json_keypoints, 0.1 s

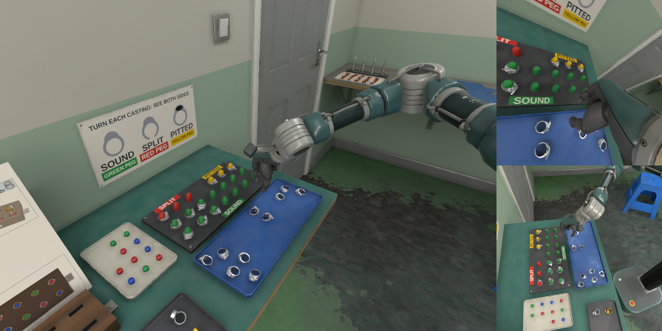R 562 -310 64, 3 5 -100, 76 -65 -1, 18, tips 15 23 125, 16 70 126, 6 43 74, -10 41 65, -22 39 59. Base. Camera 322 292 550, 35 -76 -55, -90 -43 1
{"arm": {"points": [558.1, -315.9, 183.6, 547.6, -297.8, 63.9, 576.6, -322.4, 63.7], "thumb": [15.5, 23.5, 125.0], "index": [15.5, 69.9, 125.7], "middle": [6.1, 43.2, 74.0], "ring": [-9.6, 40.6, 65.4], "little": [-21.6, 38.8, 59.4]}, "base": [0.0, 0.0, 0.000]}

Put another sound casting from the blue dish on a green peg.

{"arm": {"points": [527.4, -357.3, 177.7, 515.5, -341.0, 57.9, 542.3, -368.1, 57.6], "thumb": [15.6, 23.6, 125.0], "index": [15.4, 70.0, 125.7], "middle": [6.1, 43.2, 73.7], "ring": [-9.6, 40.7, 65.0], "little": [-21.4, 38.7, 59.4]}, "base": [0.0, -0.1, 0.000]}
